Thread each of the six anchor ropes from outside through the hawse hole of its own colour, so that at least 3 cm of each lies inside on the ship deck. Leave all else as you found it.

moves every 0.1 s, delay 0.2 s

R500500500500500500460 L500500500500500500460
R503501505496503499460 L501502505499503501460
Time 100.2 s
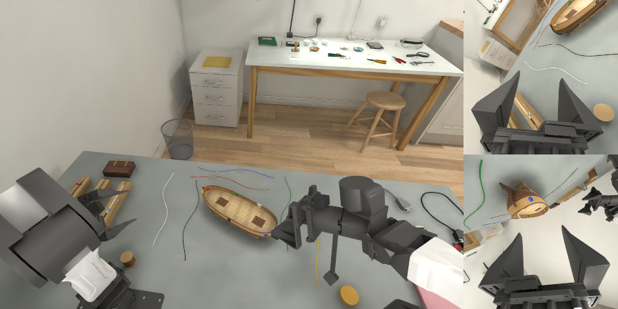C543 R526633330424544548437466430075 L431632349559546566538556427075

R506502513489509497460 L502504513497507502460
R511504523480516494476 L511505526494514504466
R515504533472523492500 L521505539492521505500
R520508537468528489500 L530505550491524506500
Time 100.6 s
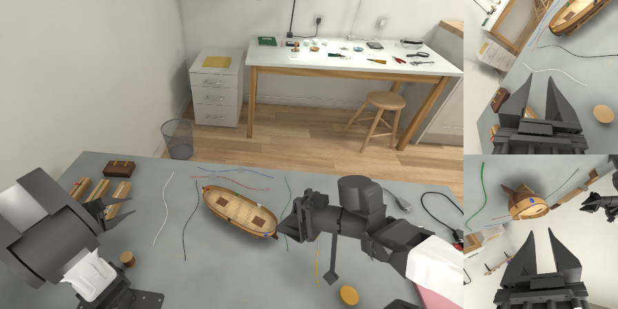C543 R527634333428550548432462437020 L434632351566548558531553421014

R525518535464531487500 L536507555488522506500
R529531524460532484500 L540509554483518505500
R531541512457532482500 L543509549477513504500
R528547496456530479500 L544509547473509505500
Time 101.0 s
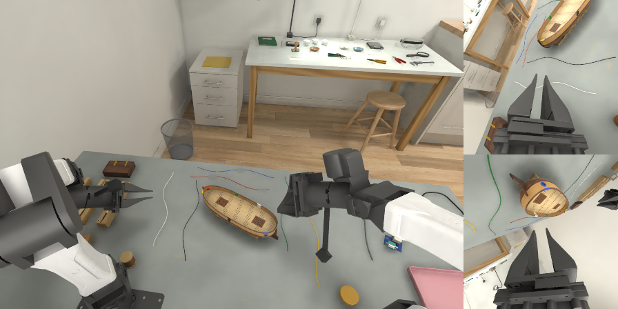C543 R531637346445570546417455468020 L446633365577555532505544411014

R523548481455526476500 L545508548471505506500
R519545470457522473500 L544509549469501508500
R516541463460519472500 L544510546467498509500
R513532462466515473500 L541511540466496510500
